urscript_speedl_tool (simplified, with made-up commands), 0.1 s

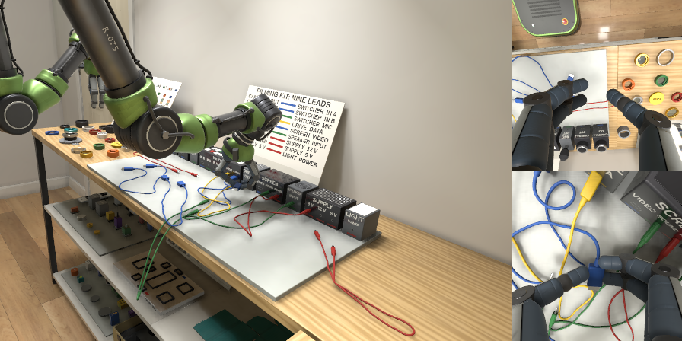R -20 393 977, 7 99 8, 99 -6 -13, 11, tips 0 -17 129, 12 11 130, -12 13 131. L -510 216 1199, 0 100 1, -56 0 83, 24, tips 0 21 146, 12 -19 147, -12 -20 147. Base. Camera 447, 2 33 95, 100 -7 0

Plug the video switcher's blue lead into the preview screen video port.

right: speedl(in_tool([0.011, 0.004, 0.005, -0.20, 0.23, -0.31]), a=5)
right: rq_move(254)
right: set_thumb([0.000, 0.000, 0.000])
right: set_index([0.000, 0.000, 0.000])
right: set_middle([0.000, 0.000, 0.000])
left: speedl(in_tool([0.000, 0.000, 0.000, 0.00, 0.00, 0.00]), a=5)
left: rq_move(206)
left: set_thumb([0.000, 0.000, 0.000])
left: set_index([0.000, 0.000, 0.000])
left: set_middle([0.000, 0.000, 0.000])
set_base([0.000, 0.000, 0.00])
